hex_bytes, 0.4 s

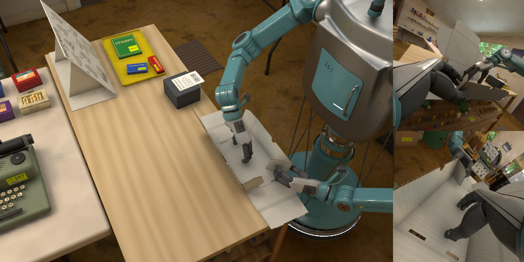R 155 1122 865, 0 100 -1, 40 0 -92, 70, tips 14 5 124, 21 89 125, 4 90 125. L 292 1097 769, -46 24 86, 88 23 41, 27, tips 15 -25 125, 21 -68 126, 4 -66 126. Base. Camera 1899, 0 76 65, 100 1 0

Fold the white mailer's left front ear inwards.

80080080080080080043C80F7F77FF80D80180080080080081B80A8717FA83080AFFF8246CD7757F98C27A780C8427CE800800800
